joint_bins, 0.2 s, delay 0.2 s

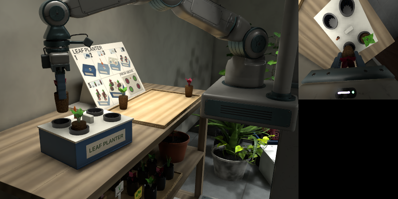R joints -45 60 11 48 -10 74 6, 508 524 183, -1 -1 -100, -75 67 0, 39. Torso joints 543. Base. Camera -67 1150 404, 40 -87 -28, -91 -42 1

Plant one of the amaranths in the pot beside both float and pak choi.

128 129 128 128 128 127 128 85 128 128 128 128
